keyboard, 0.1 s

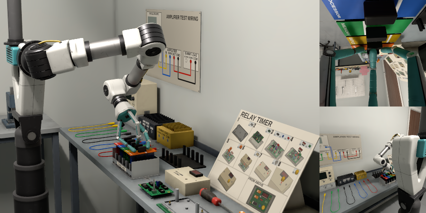R -71 558 1929, 41 64 -65, 88 -46 10, 44, tips 0 -31 199, 25 17 200, 21 -11 161. Base. Camera 676, 0 21 98, 100 0 0

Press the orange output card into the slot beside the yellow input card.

> d1 r1 s1 i3 j2
